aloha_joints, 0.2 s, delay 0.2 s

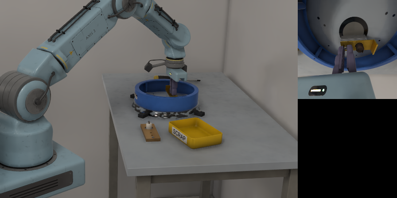R joints -8 53 -1 71 -18 67 13, 689 84 65, -1 -1 -100, 40 92 -1, 7. Torso joints 459. Camera -506 -1114 609, 63 70 -32, 75 -66 3
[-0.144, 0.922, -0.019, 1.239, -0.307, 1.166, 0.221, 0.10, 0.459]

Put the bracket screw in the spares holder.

[-0.031, 0.918, 0.196, 1.263, -0.502, 1.159, -0.561, 0.00, 0.459]
